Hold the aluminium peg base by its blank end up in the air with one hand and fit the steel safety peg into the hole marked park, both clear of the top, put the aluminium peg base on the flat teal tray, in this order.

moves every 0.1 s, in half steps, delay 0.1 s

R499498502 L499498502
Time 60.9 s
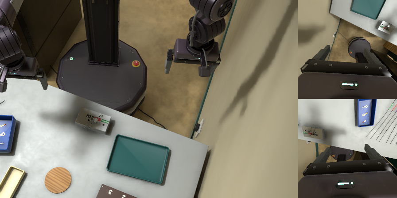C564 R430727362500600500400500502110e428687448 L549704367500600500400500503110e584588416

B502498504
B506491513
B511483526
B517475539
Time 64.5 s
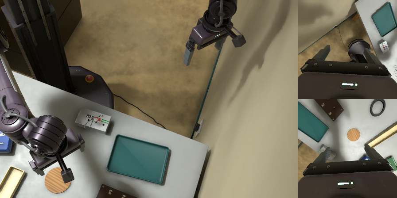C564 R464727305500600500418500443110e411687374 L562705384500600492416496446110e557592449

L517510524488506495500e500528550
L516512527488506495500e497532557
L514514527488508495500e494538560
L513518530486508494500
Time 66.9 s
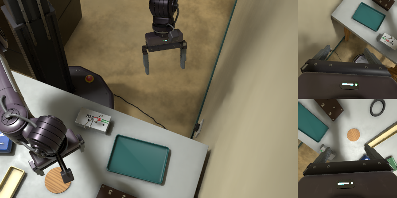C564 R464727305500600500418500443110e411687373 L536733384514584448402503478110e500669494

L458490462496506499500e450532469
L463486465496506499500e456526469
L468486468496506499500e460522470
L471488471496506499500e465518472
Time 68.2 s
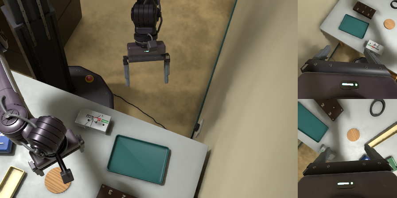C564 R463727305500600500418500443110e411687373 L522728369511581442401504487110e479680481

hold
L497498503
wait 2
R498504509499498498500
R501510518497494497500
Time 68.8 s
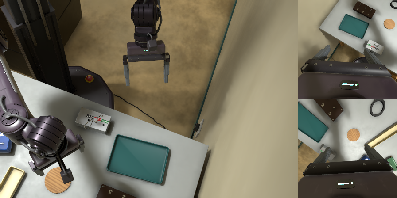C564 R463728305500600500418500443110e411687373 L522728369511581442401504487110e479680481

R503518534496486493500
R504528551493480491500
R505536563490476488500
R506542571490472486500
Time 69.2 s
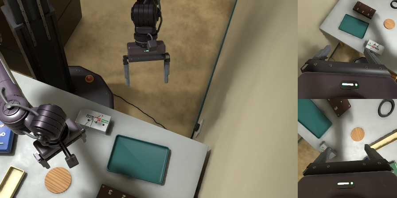C564 R465733314505600496426501433110e406688379 L522728369511581442401504487110e479680481

R508544573492472486500
R509544574492470486500
R511544574491470484500
R511544574491470484500
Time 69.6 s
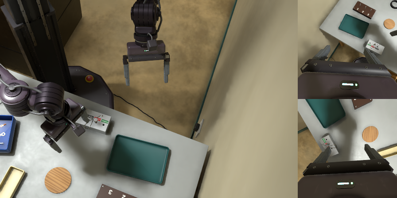C564 R467743331517598491443503418110e387689382 L522728369511581442401504487110e479680481

R509544576491470484500
R509544574492472486500
R508538566492476486500
R507530554492478488500
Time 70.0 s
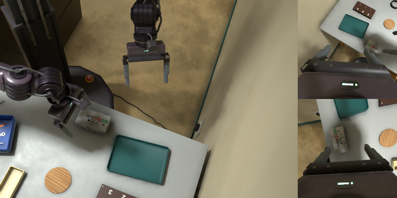C564 R470753347530595490463502407110e368684369 L522728369511581442401504487110e479680481

R505520538493484491500
R502512522496492495500
R499506511499496498500
hold
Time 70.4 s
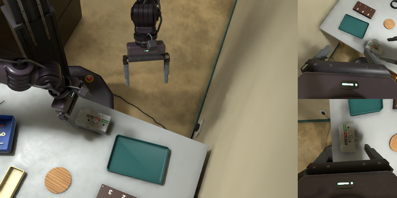C564 R471757355536593490472500404110e364682364 L522728369511581442401504487110e479680481

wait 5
R499498502
hold
hold
hold
R498506501498500501474
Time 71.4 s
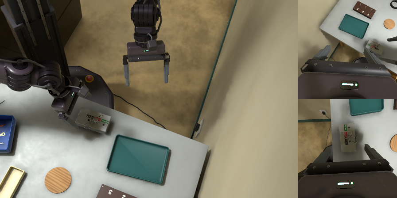C564 R471757355536593490473500404110e364682364 L522728369511581442401504487110e479680481

R498514501
R500528500500502500500
R502540499
R502544499
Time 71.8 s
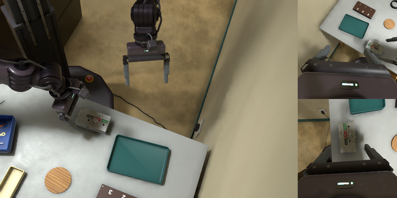C564 R471761355536593489472500404105e365682363 L522728369511581442401504487110e479680481

R502542499
R500532500
R498518501
hold
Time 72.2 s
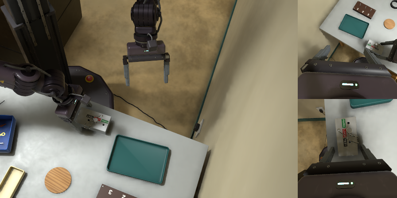C564 R471770354536593490472500404084e369683364 L522728369511581442401504487110e479680481

hold
R498500501
hold
R499498502499500498460 L498498501500500500460
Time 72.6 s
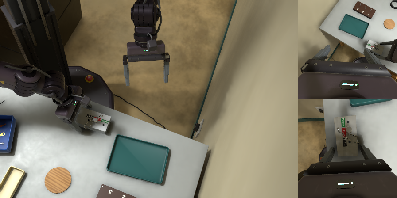C564 R471771354536593489472500404084e369683364 L522728369511581442401504487110e479680481

R499498502499500498460 L498498501500500500460
R498500501500500500460 L499498502500500500460
R498500501500500500460
R500498500500500500460
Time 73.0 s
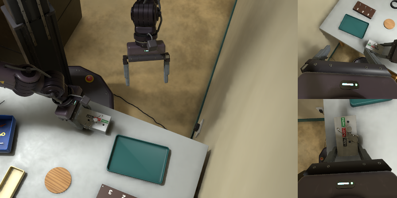C564 R471771354536593489472500404060e369683364 L522728369511581442401504487103e479680481

R499498502500500500490 L498500501500500500460
R499498502500500500490 L498500501500500500460
R499498502500500500490 L498498501498500501469
hold
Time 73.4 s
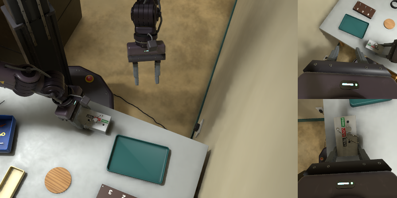C564 R471771354536593489471500404060e369683364 L522728369510581442401503487038e479680481

hold
hold
R501490502 L495496495499504498500
R501478502 L492492486497508497500
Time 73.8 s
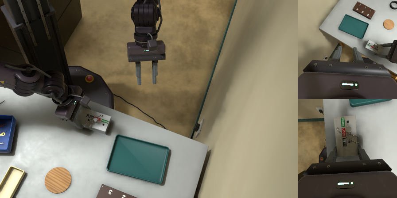C564 R471771354536593489471500404060e369683364 L522728369510581442401503488036e479680481

R503456497499498498500 L486488471493514496500
R507442494497494497500 L477482457490522494500
R517442487493484496500 L471478448488528493500
R526454480489476497500 L465476443487532491500
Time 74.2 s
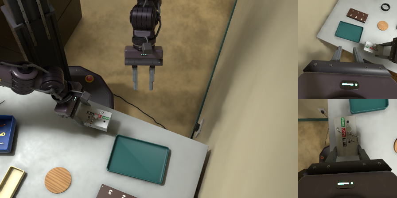C564 R472762354536593490475499403060e367683363 L518725361505577436400507501036e482682478

R532468474487474497500 L466476447487532491500
R533478476487472497500 L466480454489534491500
R531480477488472495500 L464484462491534490500
R529480479488472493500 L467486470492534492500
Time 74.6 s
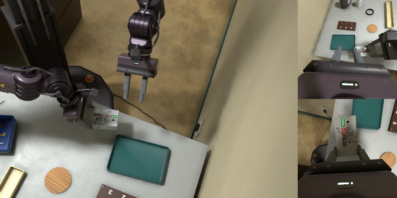C564 R479756348539591489497490401060e371682358 L511720349493571430404515525036e489684472

R529480477486472496500e522494467 L469490478493534491500
R529480477486472496500e526494466 L472494483495534489500
R531480477488472495500e525494472 L478500490497536488500
R529482479488474495500e525494476 L485504500501536489500
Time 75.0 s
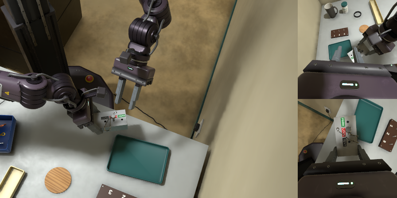C564 R486752342544589490518480404060e375681351 L504719344479569430416524549036e497686466

R526482482491478496500e523494477 L494508510503534489500
R521484486493482496500 L503514518505534488500
R512488490495488495500 L516518529509532489500
R507490496497492497500 L526522532511530488500e560480479
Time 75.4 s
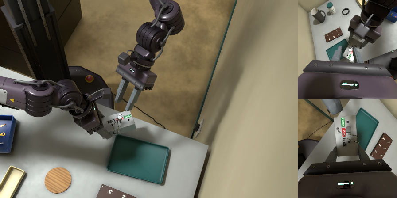C564 R492750338547588491533473409060e380680346 L504722347468573440434529570036e507685461

L512538511510522491500e548484480
L494552487505510495500e520496476
L487544483501504498500
L488524487
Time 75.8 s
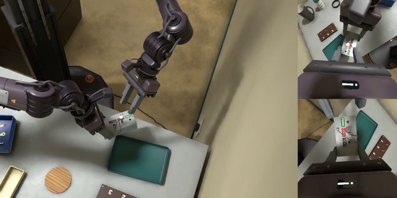C564 R493750338547588491535472411060e381679345 L506731347464578449446528579036e516682456

L492508494
L496502499
hold
hold
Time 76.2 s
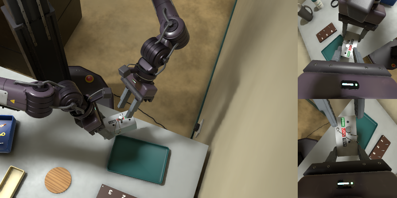C564 R493750338547588491535472411060e381679345 L505733346465578449446528580036e515682455

hold
L496500499
L495504497
L492512492502500499500
L487518489
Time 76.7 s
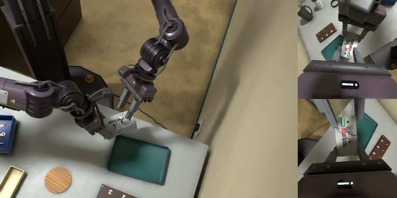C564 R493750338547588491535472411060e381680345 L505734345465578449446528580036e515683455

L486522487
L486520487499500498500
L489514491
L493508496
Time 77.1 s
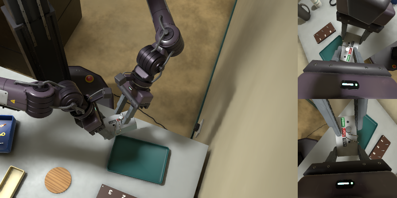C564 R493750338547588491535472411060e381680345 L502739342465579449447527580036e513684452

hold
hold
hold
L499500502500500500464
hold
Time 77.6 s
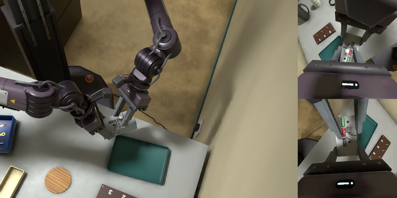C564 R493750338547588491535472411060e381679345 L502740341465579449447528580036e513684451

L498498501
hold
hold
hold
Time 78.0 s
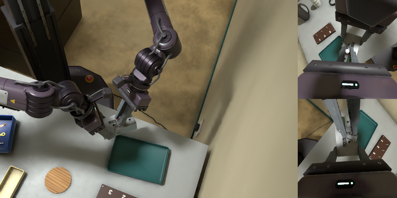C564 R493750338547588491535472411060e381679345 L502740341465579449446528580013e513684451

L497496503
L497490505
L495482505
L494476508
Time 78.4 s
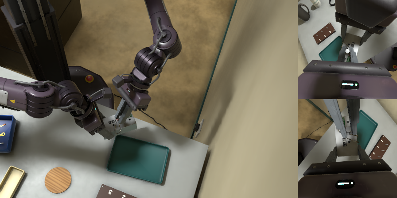C564 R493750338547588491535472411060e381679345 L502739342465579449447528580013e513684451

L494470510
L494468510
L501474510
L510482512
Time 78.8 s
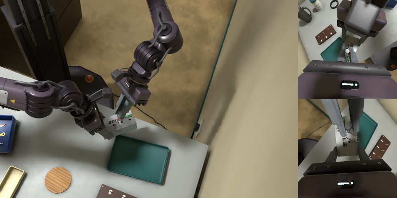C564 R493750338547588491535472411060e381679345 L501733343465579449446528580013e514683453

L518490514
L524496512
L521502509
L514506504
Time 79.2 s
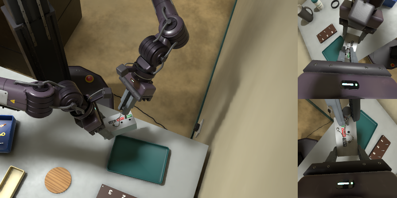C564 R493750338547588491535472411060e381679345 L505731346465579449446528580013e516682454

L505506503
hold
L498500501
hold
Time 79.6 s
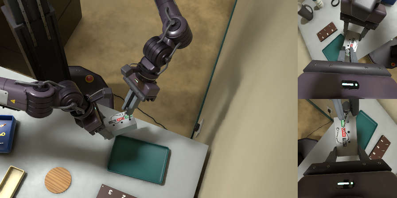C564 R493750338547588491535472411060e381679345 L507732346465579449447528580013e517682454

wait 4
L498500501
L498502501
L498506501e495504491
L500506500e495504491
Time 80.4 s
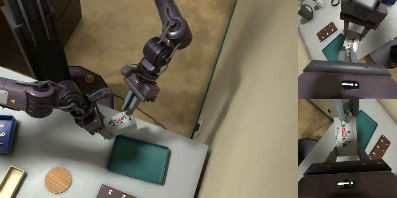C564 R493750338547588491535472411060e381679345 L507733346465579449446528580013e517682454

L500508500e497502490
L499510498
L499512498
L499514498
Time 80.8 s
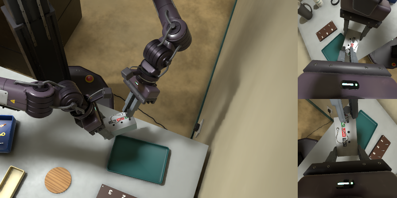C564 R493750338547588491535472411060e381680345 L507735345465579449446527580013e515683453

L499518498
L501516498
L499512498
L498506499
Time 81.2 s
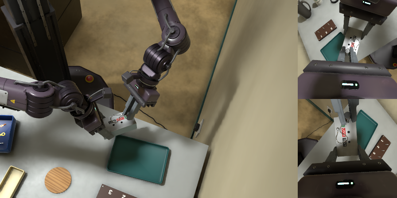C564 R493750338547588491535472411060e381680345 L508739344465579449446528580013e515683453

hold
hold
L499498502500502500527
hold
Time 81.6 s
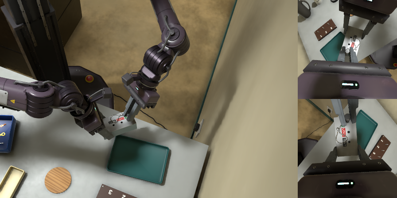C564 R493750338547588491535472411060e381680345 L508740344465579449447528580013e515683452

L498500501
hold
hold
hold
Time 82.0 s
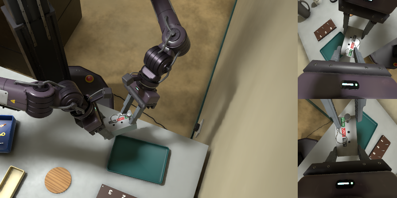C564 R493750338547588491535472411060e381680345 L508740344465579450447527580040e515683452

L499496502
L502488508
L507480517
L510466535
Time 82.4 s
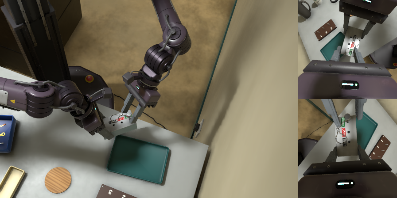C564 R493750338547588491535472411060e381680345 L509738345465579450447528580040e515683452

L507456554
R500496500501502498500 L491466579
R504498499504506499500 L477484594
R507498494506510498500 L471494589e473480582
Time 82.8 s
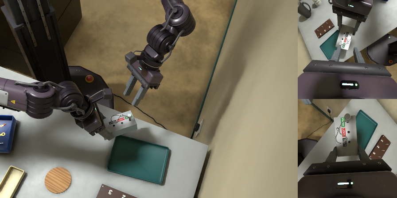C564 R493750337547588491534473410060e381680345 L509731359465579450447528580040e517680464

R511500488506516500500 L472498579
R516502483511522501500 L478500554
R522504481515526500500 L488500530
R523504479515528500500 L494500514
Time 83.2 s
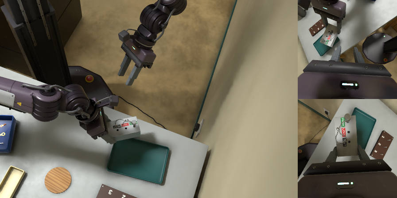C564 R497751334544589491518481403060e388682348 L504731374465579450447528580040e511674481

R523504479513530501500
R523502479513530501500
R521502479515530500500
R522504481515528500500
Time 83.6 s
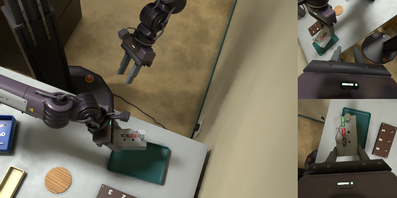C564 R502753329540591491498491400060e395683351 L504731374465579450447528580040e511674482

R520512484513526501500
R515526485508520500500
R508538492506514498500
R501532498
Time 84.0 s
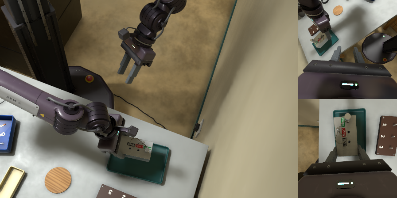C564 R507759325537593492480499402060e404683353 L504731374465579450447528580040e511674482

R498518501
R496504499499500498500
L496498501
R498494501
